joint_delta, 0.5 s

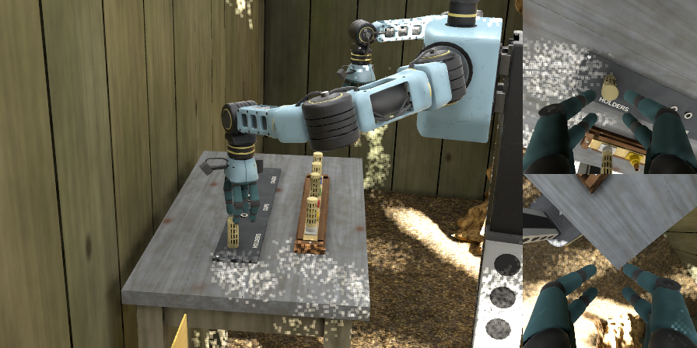R joints 92 98 -96 129 -93 87 -119, 339 -381 179, 0 0 -100, 86 -50 0, 34, tips 18 -25 131, 19 25 131, -19 25 131, -19 -26 131. L joints 75 58 -90 100 -100 79 -12, 471 268 90, 0 0 -100, 58 -82 0, 36, tips 19 26 131, 19 -26 131, -19 -26 131, -19 26 131. Torso joints 791. Base. Camera -30 1675 734, 29 -89 -35, -95 -31 1

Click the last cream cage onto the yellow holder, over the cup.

R500500500500500500500501t500500500i500500500m500500500r500500500 L482491492486487478499499t500500500i500500500m500501500r500500500 B500500500
